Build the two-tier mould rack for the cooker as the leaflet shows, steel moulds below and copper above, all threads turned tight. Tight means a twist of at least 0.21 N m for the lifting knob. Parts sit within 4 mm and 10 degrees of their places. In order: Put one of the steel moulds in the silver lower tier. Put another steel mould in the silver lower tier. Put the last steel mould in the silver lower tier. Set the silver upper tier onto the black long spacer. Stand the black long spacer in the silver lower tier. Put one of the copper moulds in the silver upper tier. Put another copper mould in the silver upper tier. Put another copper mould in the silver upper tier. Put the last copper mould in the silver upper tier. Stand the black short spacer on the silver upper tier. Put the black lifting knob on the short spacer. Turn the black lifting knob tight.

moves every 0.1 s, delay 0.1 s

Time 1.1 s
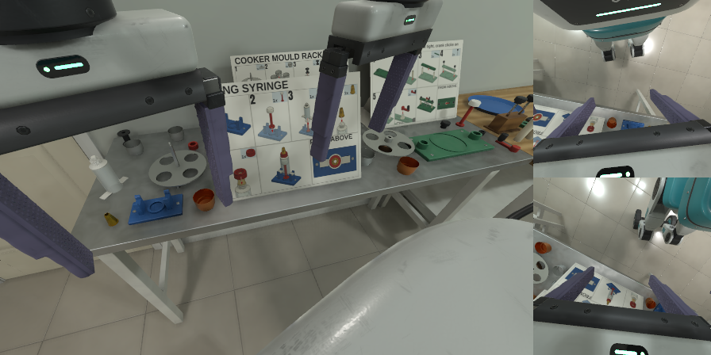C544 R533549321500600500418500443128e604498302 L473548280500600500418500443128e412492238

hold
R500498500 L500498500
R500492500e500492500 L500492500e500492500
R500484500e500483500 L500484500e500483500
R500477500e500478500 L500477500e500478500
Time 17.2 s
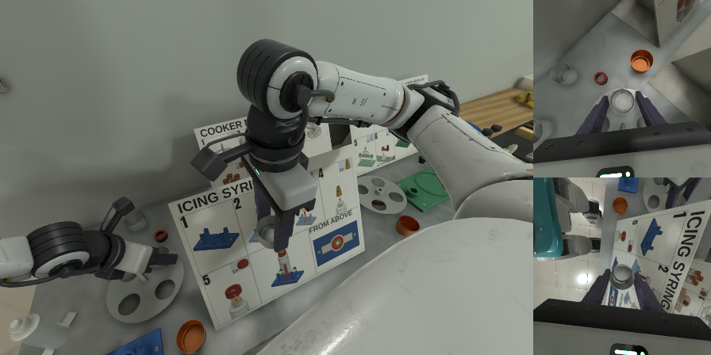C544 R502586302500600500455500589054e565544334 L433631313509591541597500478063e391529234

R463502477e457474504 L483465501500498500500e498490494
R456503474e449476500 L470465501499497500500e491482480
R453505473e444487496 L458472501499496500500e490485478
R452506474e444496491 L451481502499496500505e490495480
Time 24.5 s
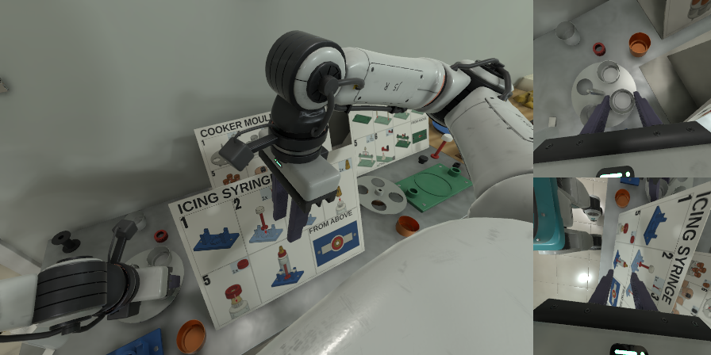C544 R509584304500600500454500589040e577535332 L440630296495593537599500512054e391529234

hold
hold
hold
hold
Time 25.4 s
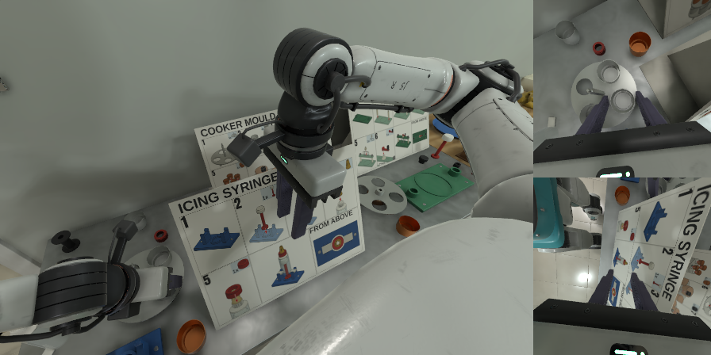C544 R513584307500600500454500589040e580535331 L441628296495593537599500512063e391529234

R545502525 L484460495501496500500e492472478
R549503525 L473465502501495500500
R551504524 L466475513501495501505
R551505522 L465483526501494501500
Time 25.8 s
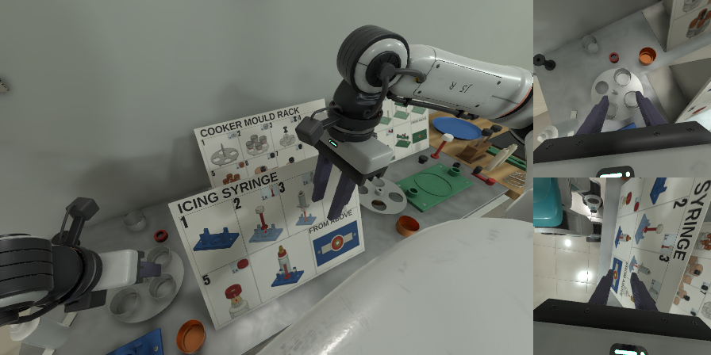C544 R532586318499600500454500589040e603536317 L432613296493592539598500518063e387519225

R551505521 L468488536501494500500e503497504
R551506522 L472492542502495500500e507500513
R550508524 L474495543502494501500e509504518
R547512527 L476500544502494501500e511508522
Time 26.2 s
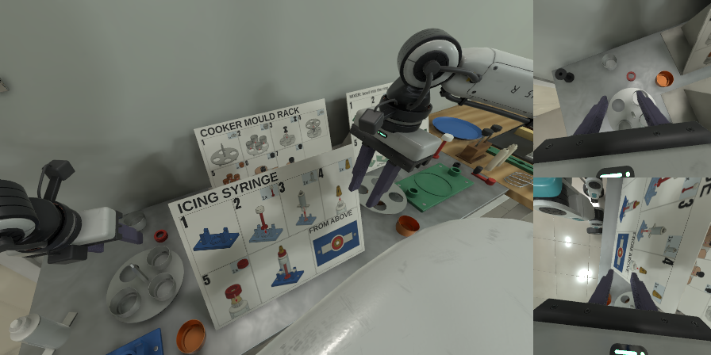C544 R555588327499600500455500589040e620534297 L418608312489591540596500526068e388517225

R544515531 L476505545502494501500
R539518535e504500491 L478510545502494501500
R535520538e501502499 L480514544502494501500
R532523540e497503508 L481521540502495501500
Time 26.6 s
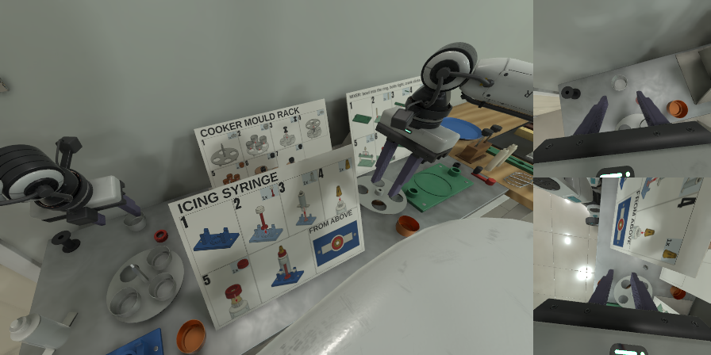C544 R573595341499600499455500589040e625533287 L408611331485590540594500535068e394523236

R529525540 L484527534502495501500
R526527541 L490527522502495501500
R525529540 L495522510502497501500
R522534537 L498513503
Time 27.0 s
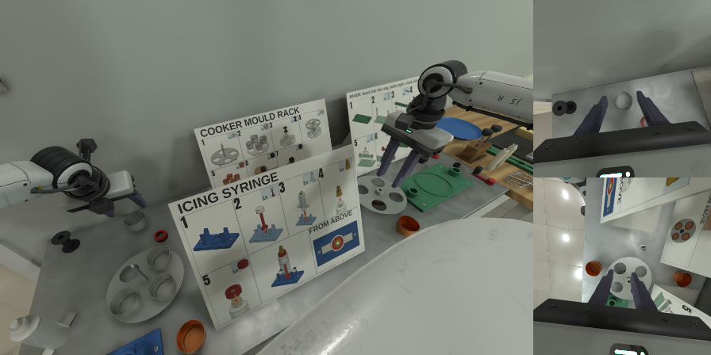C544 R586606358500600499455501589040e622534292 L402621343482590540591500542068e402533246

R518537532
R511534522
R505527512
R500515505
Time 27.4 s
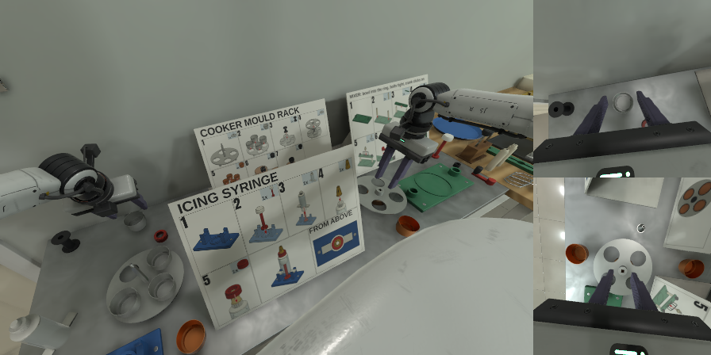C544 R593621370500600499454501589040e618536300 L402623344481589541591500542068e402536247

hold
hold
R500500500
R500502500 L500502500
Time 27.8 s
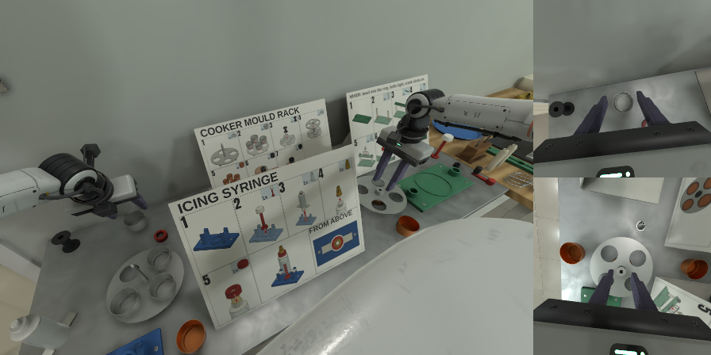C544 R593623370500600500454500589040e617536302 L402623344481589541591500542068e402536247

R500510499 L500512500
R499519498 L501523499
R499521498 L501526500
R500518499 L500521500
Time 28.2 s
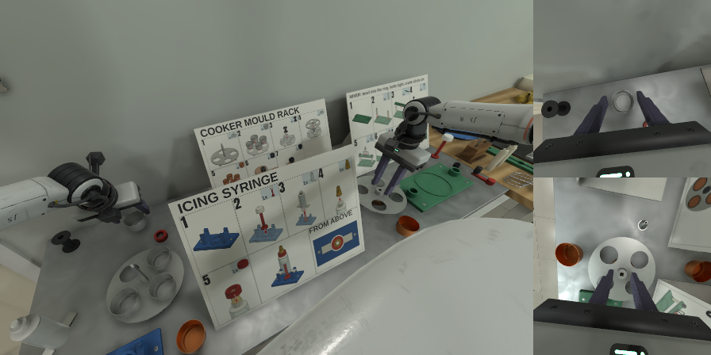C544 R593629370500600500454500589040e616537302 L402630343481589541591500542068e403539248

R500510500 L500511500
hold
hold
R500500500500500500475 L499500500500499500477
hold
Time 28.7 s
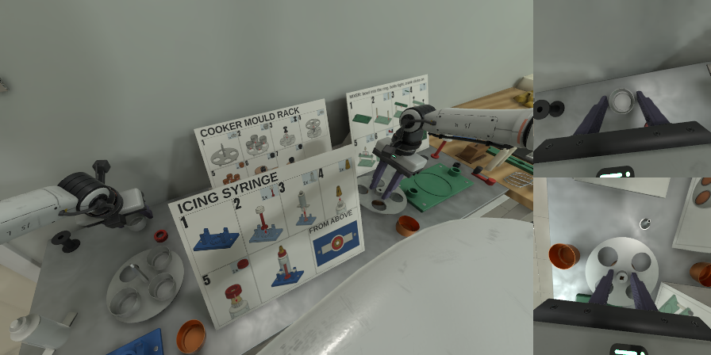C544 R593632370500600500454500589040e616537303 L402634343481589541591500542068e404542248

L500500500
hold
hold
hold
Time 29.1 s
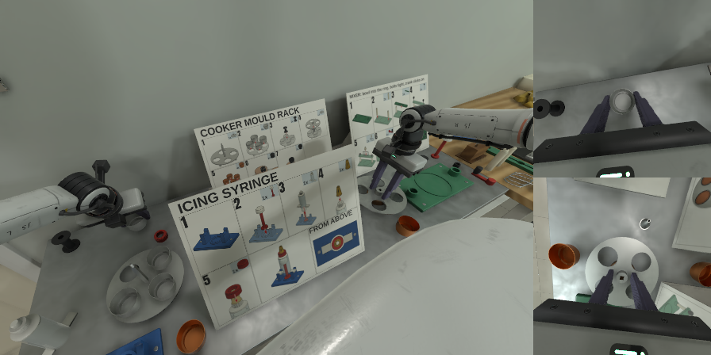C544 R593632370500600500454500589040e615537304 L402634343481589541590500543053e404542248

hold
hold
hold
hold
